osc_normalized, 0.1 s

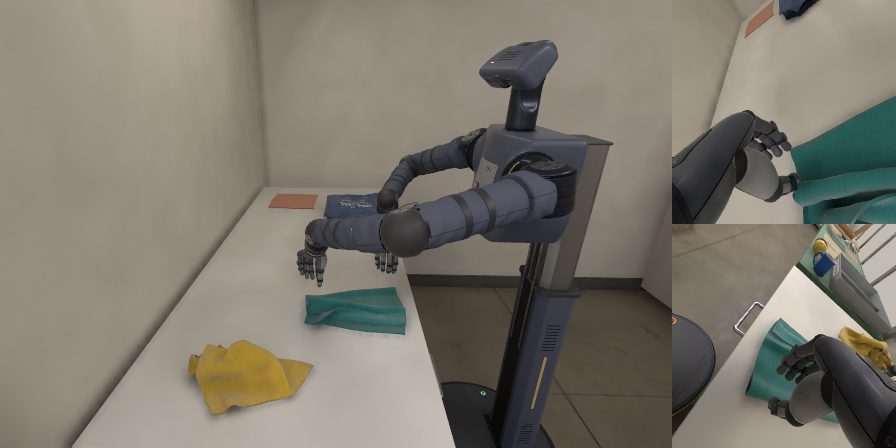R 342 -91 900, 0 0 -100, 1 100 0, 30, tips 15 24 125, 21 69 125, 4 69 126, -13 69 122, -28 72 109. L 573 11 908, -1 0 -100, -31 95 0, 30, tips 15 -24 125, 21 -69 125, 4 -69 126, -13 -70 122, -28 -72 109. Base. Camera 479 995 1487, 4 -93 -38, -100 -4 0

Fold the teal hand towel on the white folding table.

[0.001, 0.033, -0.070, 0.000, -0.001, 0.064, 0.38, 0.000, 0.000, 0.000, 0.000, 0.000, 0.000, 0.000, 0.000, 0.000, 0.000, 0.000, 0.000, 0.000, 0.000, 0.000, 0.002, -0.036, -0.084, -0.001, 0.001, -0.039, 0.37, 0.000, 0.000, 0.000, 0.000, 0.000, 0.000, 0.000, 0.000, 0.000, 0.000, 0.000, 0.000, 0.000, 0.000, 0.000, 0.000, 0.000, 0.000]
